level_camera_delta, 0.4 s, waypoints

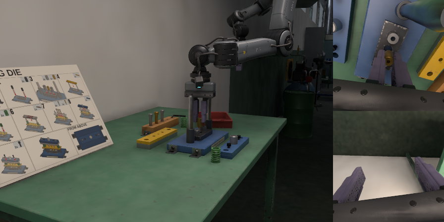R 415 93 1867, 0 100 0, -27 0 -96, 94. L 113 221 1071, 0 100 0, -94 0 33, 17. Base. Camera 1160, 0 18 98, 100 0 0

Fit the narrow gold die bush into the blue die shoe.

R500500501500500500500 L501511499500500501483
